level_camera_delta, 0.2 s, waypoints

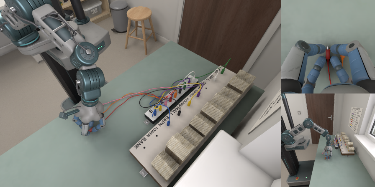R -250 634 299, -27 94 -21, 7 24 97, 23, tips 0 -21 157, 21 0 157, 0 21 158, -21 0 157. Camera 1404, -4 80 60, 100 5 0

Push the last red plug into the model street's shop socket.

R499505499500500500500t500500500i501500500m500500500r500500500
